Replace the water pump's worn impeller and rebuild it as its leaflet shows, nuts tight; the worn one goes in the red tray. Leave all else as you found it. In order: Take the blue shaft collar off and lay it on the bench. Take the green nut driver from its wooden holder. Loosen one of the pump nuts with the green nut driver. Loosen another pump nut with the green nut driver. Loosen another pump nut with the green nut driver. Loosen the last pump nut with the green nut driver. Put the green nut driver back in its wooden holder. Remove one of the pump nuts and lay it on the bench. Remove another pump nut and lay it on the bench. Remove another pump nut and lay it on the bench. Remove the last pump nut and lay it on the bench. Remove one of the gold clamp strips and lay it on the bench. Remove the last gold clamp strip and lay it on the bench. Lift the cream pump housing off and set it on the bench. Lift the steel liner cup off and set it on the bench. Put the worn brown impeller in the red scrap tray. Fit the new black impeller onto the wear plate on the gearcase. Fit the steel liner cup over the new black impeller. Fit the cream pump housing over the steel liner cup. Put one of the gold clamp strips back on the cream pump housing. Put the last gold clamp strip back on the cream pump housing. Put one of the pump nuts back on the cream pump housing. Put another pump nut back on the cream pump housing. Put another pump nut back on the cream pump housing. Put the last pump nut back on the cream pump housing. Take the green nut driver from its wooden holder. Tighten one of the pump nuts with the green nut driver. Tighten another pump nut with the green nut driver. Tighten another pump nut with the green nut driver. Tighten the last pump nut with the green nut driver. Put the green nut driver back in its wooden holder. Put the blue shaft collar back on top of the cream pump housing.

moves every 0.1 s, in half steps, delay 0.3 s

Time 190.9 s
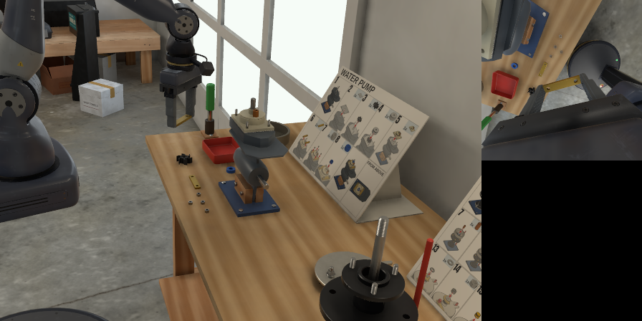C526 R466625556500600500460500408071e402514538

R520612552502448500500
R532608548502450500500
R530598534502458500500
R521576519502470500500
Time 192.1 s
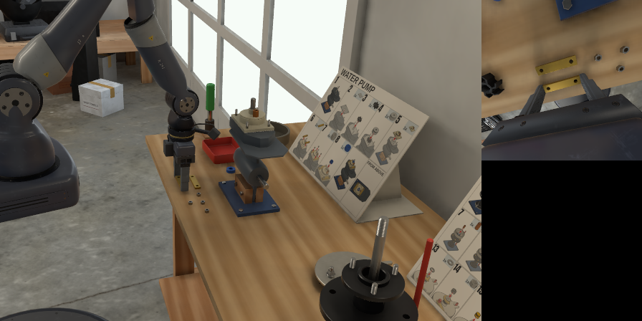C526 R466675574499600500531500405071e438538560

R500498500
hold
hold
hold
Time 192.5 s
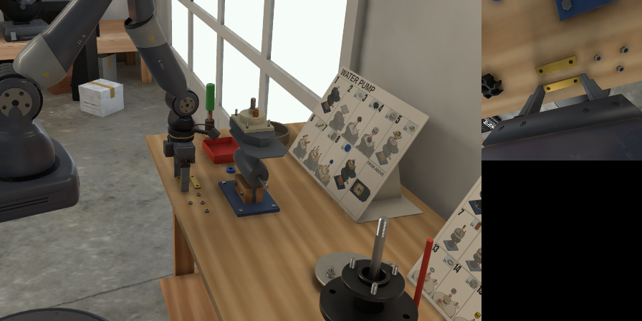C526 R466675574500600500531500405078e438538560

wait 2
R498492498
R500480498
R501460494
R504438487
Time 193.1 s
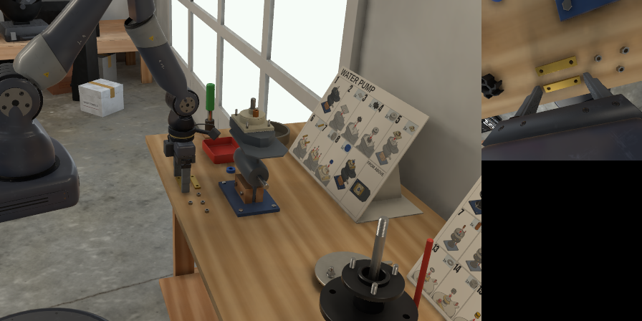C526 R466675575500600500531500405084e438538560

R515408477
R526386472500500500492
R540378470
R550380470
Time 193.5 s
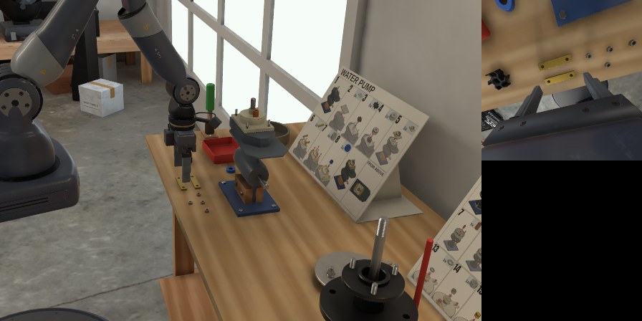C526 R467664573500600500531500405084e433532557

R560384470
R571388473
R583396475
R592404478
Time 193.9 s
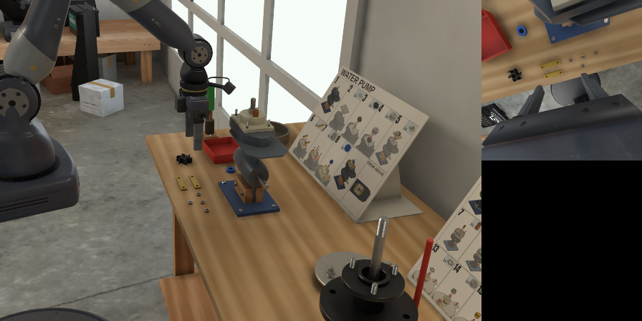C526 R476638566500600500531500405076e420521547

R598418481
R603434484
R581468490
R558494493
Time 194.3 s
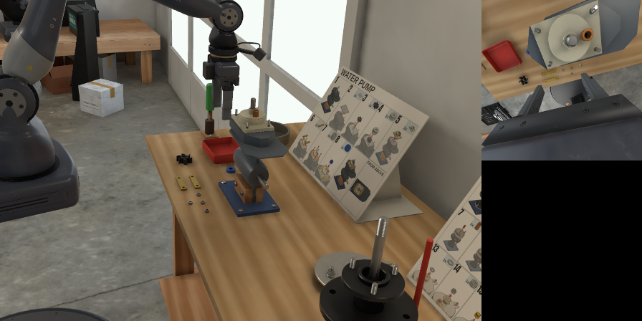C526 R494616561500600500531500405076e419520542

R530504497
hold
hold
hold
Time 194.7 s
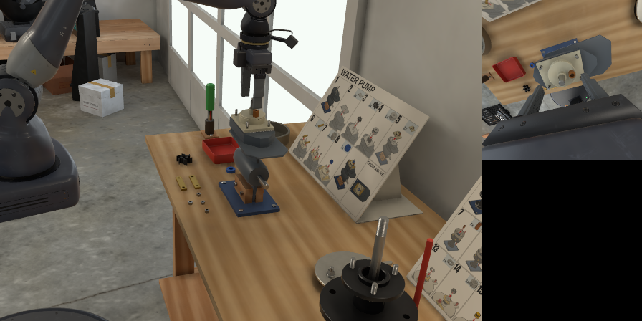C526 R509610559500600500531500405076e430527542

R498514500
R498528500
R500534498
R500532498
R498528498
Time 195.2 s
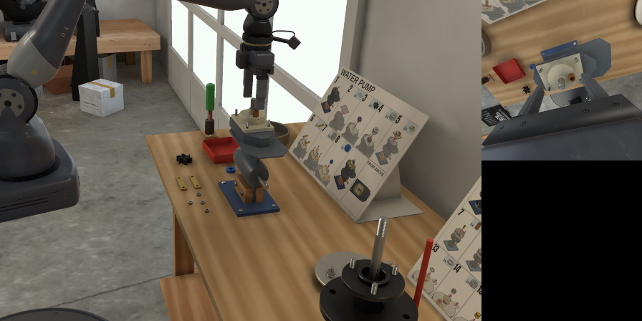C526 R511612559500600500531500405076e431528543

R498524500
R500514500
R498506498500500500460
R498502498500500500460
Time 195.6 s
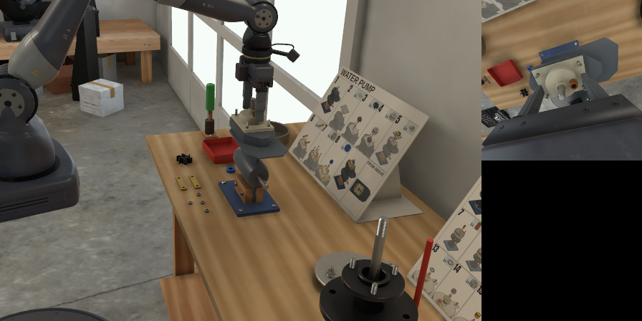C526 R511619559500600500531500405076e433529543

R498500498500500500460
R498498500500500500460
R498498500502500500490
R500498500502500500490
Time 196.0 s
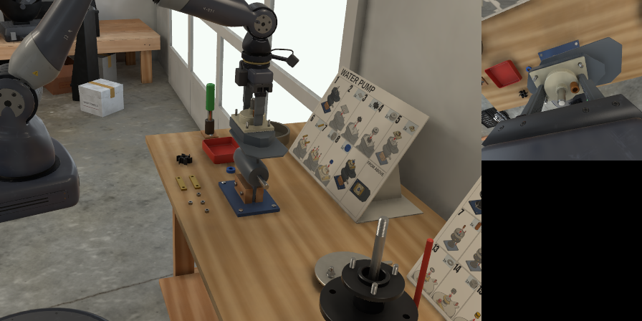C526 R511621559500600500531500405063e434530543

R500500498500500500490
hold
hold
hold
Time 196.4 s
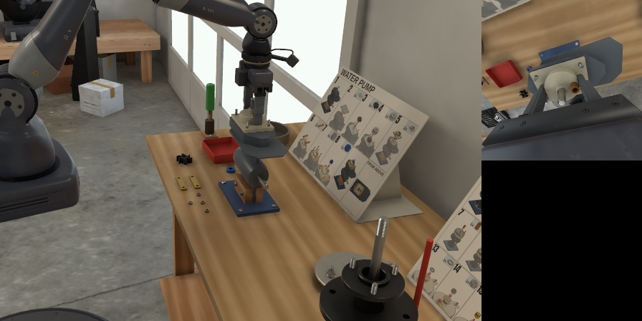C526 R511621559500600500531500405061e434530543

hold
R498492500
R498482500
R498466498
R498456498
R500450498
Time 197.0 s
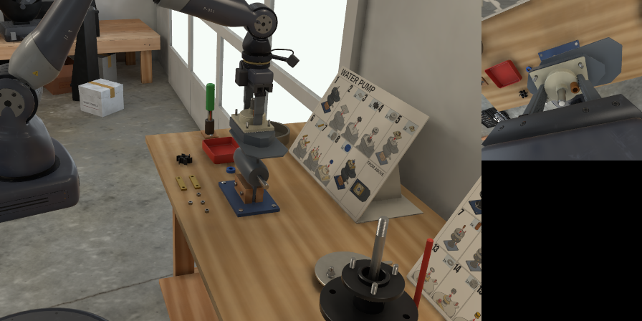C526 R511621559500600500531500405061e434530543

R500448500
R500448500
R495452497
R484456488
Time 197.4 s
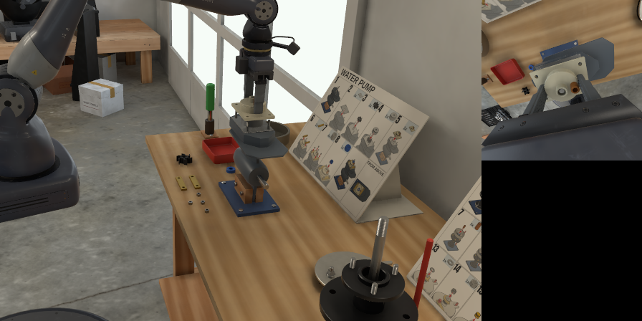C526 R511613559500600500531500405061e432528543

R470466474
R450494451
R437526433
R437554423
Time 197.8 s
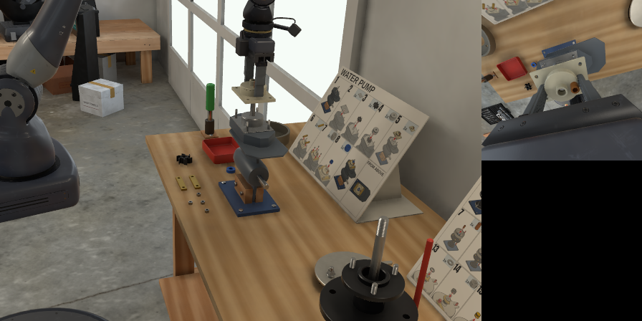C526 R509602558500600500531500405061e428525542

R447572421
R460586423
R469594428
R480604434
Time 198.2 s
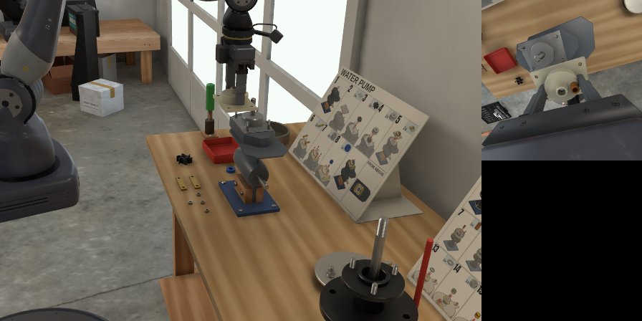C526 R498607546500600500531500405061e419520536

R489606443
R496612450
R502612457
R505616465
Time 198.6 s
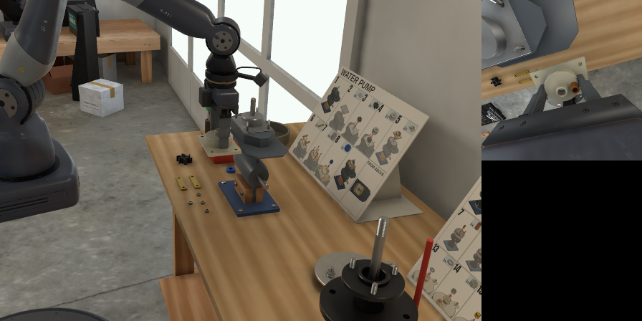C526 R491627530500600500531500405061e421521531

R506612475
R504596485
R503576493
R502550498
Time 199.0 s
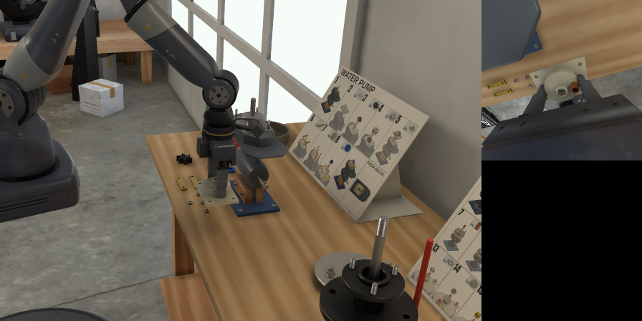C526 R492653520499600500531500405061e436530526

R500532500
R498518500
R498512500
hold
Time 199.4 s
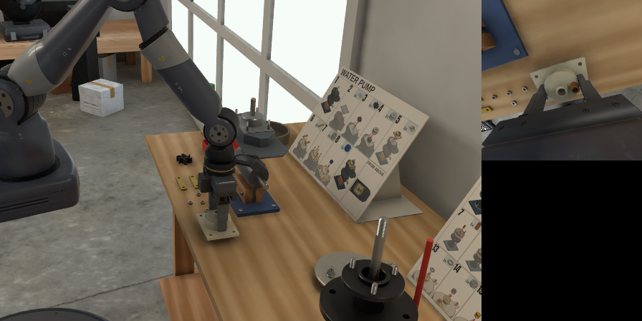C526 R492670518499600500531500405061e446541524

hold
R500500500502502500515
R500498500
hold
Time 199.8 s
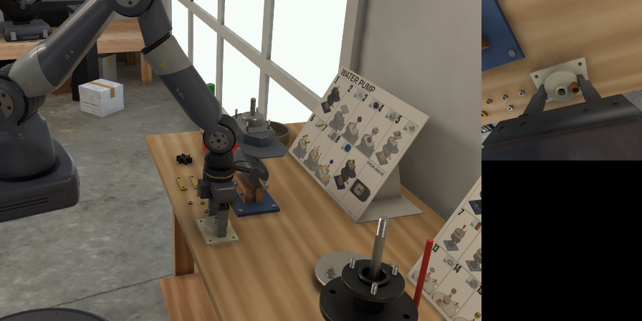C526 R492673518500600499531500405061e448542524

R498498500
hold
hold
hold
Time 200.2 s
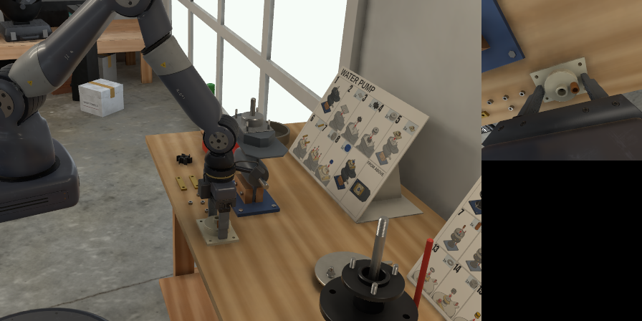C526 R493673518500600500530500405076e448542523

hold
R498490500
R498480500
R500474500
R500472500
R500470500
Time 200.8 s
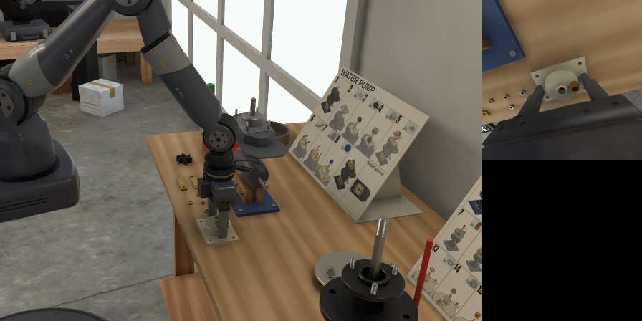C526 R492672518500600500530500405076e447542523

R498466500
R495454507
R491440518
R489420534
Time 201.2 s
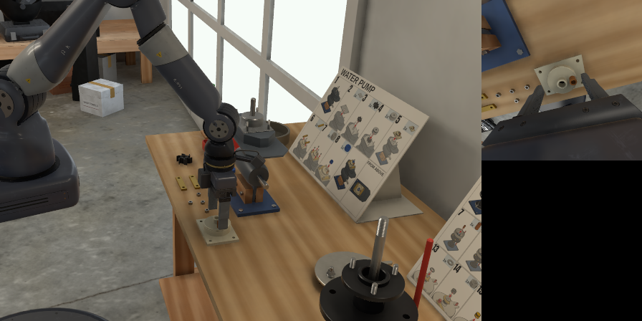C526 R492666518500600500530500405076e444538524

R491406548500498500490
R501400557
R510402563500500500500
R519406568
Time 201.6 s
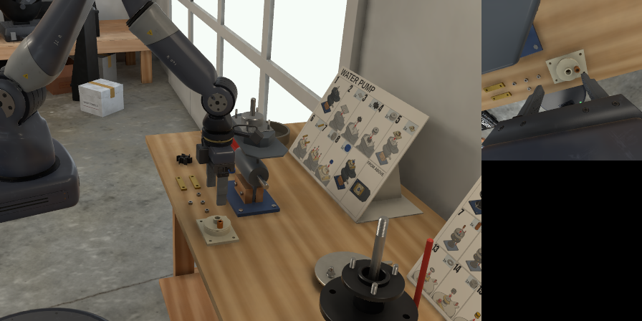C526 R491651524500600500530500405076e436530527

R525414569
R537418571
R548426574
R556442572
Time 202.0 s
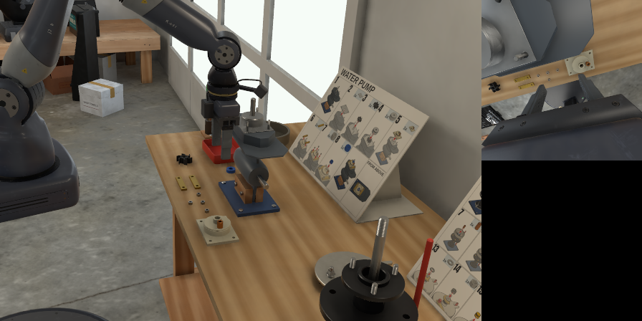C526 R494630538501600500531500405066e425523533

R559460568
R548486549
R533506529
R516510512
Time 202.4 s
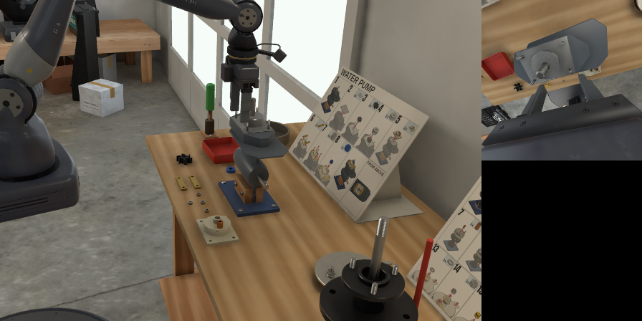C526 R504616554500600500531500405066e426524539

R505504503
hold
hold
R498512498
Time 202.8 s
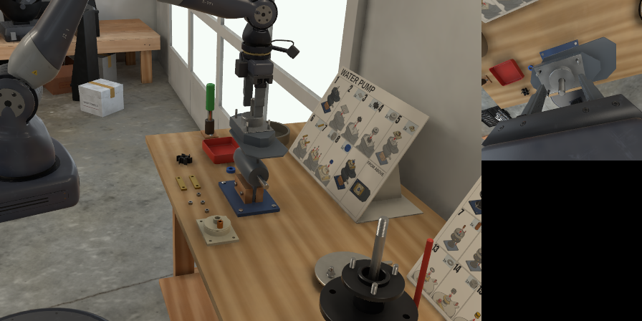C526 R511616559500600500531500405066e432528543

R498524498
R500528498
R500522498
R498516498
R498508498500500500460
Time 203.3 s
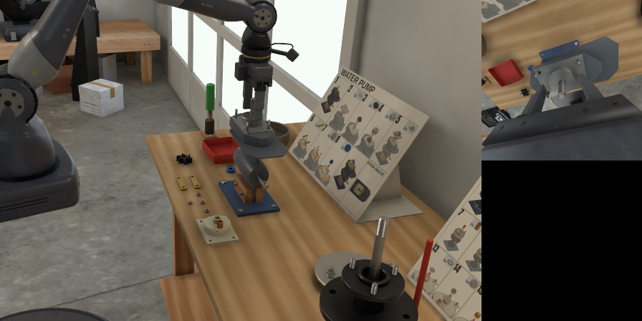C526 R510619559500600500531500405066e433529543

R498502498500500500460
R498498500500500500460
R500498500500500500460
R500498500500500500490
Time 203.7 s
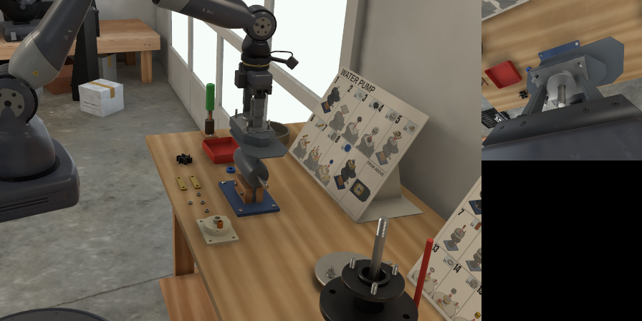C526 R510622559500600500531500405062e434530543

R498498498500500500490
R498498498500500500490
hold
hold
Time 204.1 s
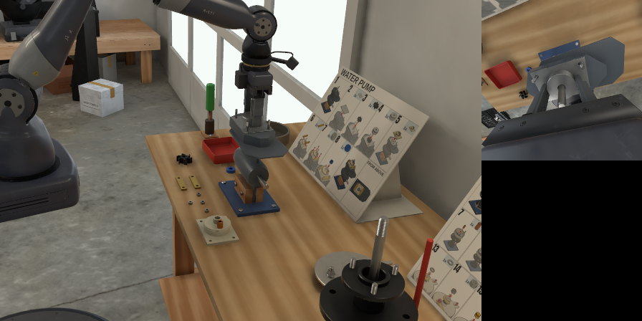C526 R510623559500600500531500405052e434530543

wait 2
R498490498
R498482498
R500468500
R500456500
R498448500
R498448498
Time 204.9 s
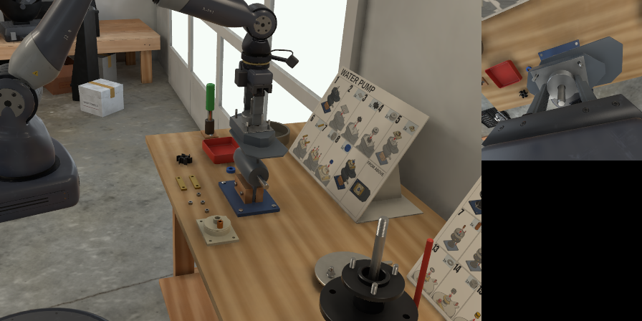C526 R510621559500600500531500405052e434530543

R498450498
R499452496
R507460477
R515474451
